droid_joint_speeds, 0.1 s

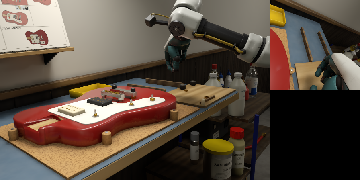R joints 19 24 94 -9 -95 59, 474 -467 106, 0 0 -100, 41 -91 0, 10, tips 17 29 106, 18 65 108, 7 44 74, -10 41 66, -22 40 59. Torso joints 441. Base. Camera 343 369 258, 29 -93 -24, -96 -29 -4

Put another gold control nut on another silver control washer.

[-0.38, 0.71, 0.13, 0.94, 0.57, -0.33, 0.89, 0.000, 0.000, 0.000, 0.000, 0.000, 0.000, 0.000, 0.000, 0.000, 0.000, 0.000, 0.000, 0.000, 0.000, 0.000, 0.000, 0.000, 0.000, 0.00]
